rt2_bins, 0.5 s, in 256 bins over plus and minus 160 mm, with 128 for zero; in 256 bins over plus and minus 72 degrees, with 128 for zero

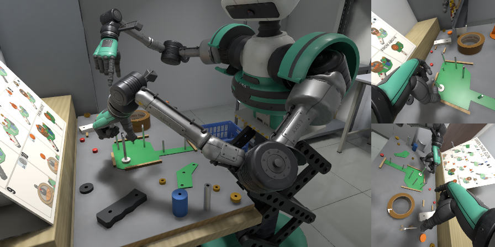R 516 -243 211, 0 0 -100, 37 93 0, 72, tips 15 -12 123, 16 106 124, 6 44 75, -10 40 66, -21 39 60. L 538 10 102, -19 -18 -96, -64 77 -2, 21, tips 17 -22 106, 17 -72 108, 6 -44 74, -10 -41 65, -22 -40 59. Base. Camera 587 643 440, -33 -84 -43, -93 36 -1

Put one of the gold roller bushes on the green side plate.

0 128 128 128 128 128 128 64 128 128 128 128 128 128 128 128 128 128 128 128 128 128 128 101 174 162 132 124 109 189 128 128 128 128 128 128 128 128 128 128 128 129 129 129 129 128 128 128
